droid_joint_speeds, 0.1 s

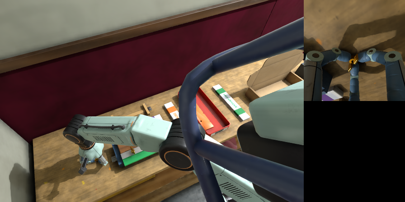R joints -52 50 55 -9 69 19, 387 516 0, 0 0 -100, 81 58 0, 14, tips 0 -16 133, 12 8 132, -12 7 132. Torso joints 164. Base. Camera 2 374 783, 61 -18 -77, -31 -95 -3

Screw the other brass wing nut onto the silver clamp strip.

[0.00, 0.01, -0.01, 0.00, 0.00, 0.00, 0.94, 0.000, -0.040, 0.001, -0.011, -0.005, 0.001, 0.010, -0.015, 0.001, 0.000, 0.000, 0.000, 0.00]
